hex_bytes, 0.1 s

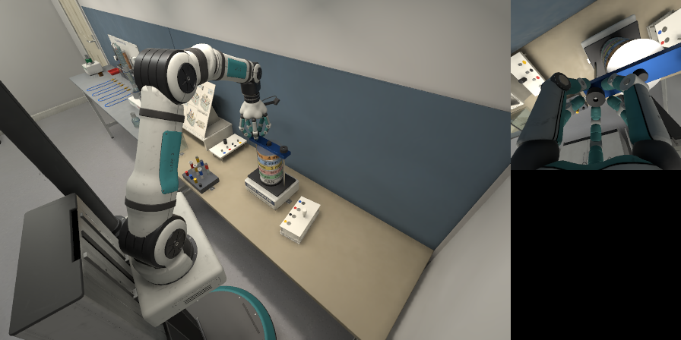R -50 588 837, 0 100 0, -57 0 -82, 40, tips 0 -28 146, 26 -8 146, 16 23 147, -17 23 147, -26 -8 146. Base. Camera 1696, -6 69 72, 100 9 0

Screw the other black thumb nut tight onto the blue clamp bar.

7FC8038027FD8017F4BE8800800800800800800800800800800800800800800800800800800
